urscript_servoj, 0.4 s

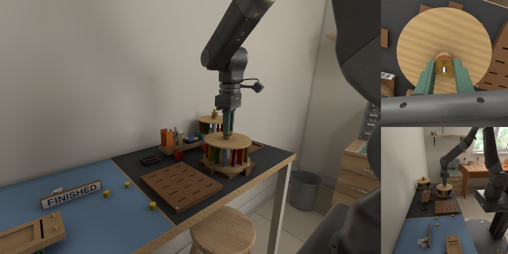R joints 10 34 95 0 51 149, 491 -143 931, 0 0 -100, -36 93 0, 27. Torso joints 458. Base. Camera 93 339 1117, 75 -60 -28, -63 -78 0
servoj([0.1763, 0.6005, 1.6536, 0.0002, 0.8901, 2.5924])
rq_move(192)
set_torso([0.458])
set_base([0.000, 0.000, 0.0000])

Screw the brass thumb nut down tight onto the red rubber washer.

servoj([0.1775, 0.6019, 1.6530, 0.0003, 0.8902, 2.6093])
rq_move(167)
